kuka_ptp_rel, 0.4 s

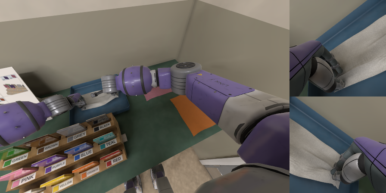R joints 89 9 -94 81 -151 67 -101, 549 79 49, 3 1 -100, 99 13 3, 0, tips 13 41 124, 22 47 124, 3 51 126, -13 47 122. L joints 84 58 -95 101 25 -50 80, 524 267 20, 4 1 -100, -99 -14 -4, 13, tips 15 -32 124, 21 -61 125, 4 -60 125, -13 -61 122. Torso joints 464. Base. Head -15 55. Camera 140 -19 541, 56 -15 -82, -26 -97 0

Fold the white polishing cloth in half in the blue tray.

R: PTP_REL {A1 0.00, A2 0.02, A3 0.00, A4 0.05, A5 -0.01, A6 0.02, A7 0.02}
L: PTP_REL {A1 -0.36, A2 0.33, A3 0.07, A4 0.77, A5 -0.57, A6 -0.34, A7 0.47}
L: GRIP(0.0)
L: SET_thumb({thumb_x -0.2, thumb_y -6.7, thumb_z 0.0})
L: SET_index({index_x 0.0, index_y 6.7, index_z 0.2})
L: SET_middle({middle_x 0.0, middle_y 6.3, middle_z -0.1})
L: SET_ring({ring_x 0.0, ring_y 7.9, ring_z 0.1})
